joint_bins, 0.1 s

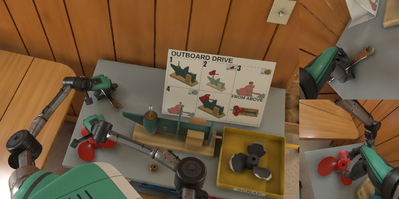R joints 88 -8 -93 81 56 -59 43, 409 268 94, -1 -1 -100, 59 81 -1, 49, tips 14 15 124, 24 78 125, 6 79 126, -10 40 66, -22 39 60. L joints 53 46 -42 60 89 -49 -45, 644 343 2, 12 -9 -99, -82 56 -14, 15, tips 18 -26 106, 17 -68 108, 7 -43 74, -10 -40 66, -22 -39 60. Torso joints 227. Base. Camera -72 -208 1417, 47 22 -86, 42 -91 -1

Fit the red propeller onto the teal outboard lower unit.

125 127 129 126 126 128 127 130 128 128 128 128 128 128 128 128 128 128 128 128 128 128 128 128 128 128 129 128 128 128 39 128 128 128 128 128 128 128 128 128 128 128 128 128 128 128 128 128 128 128
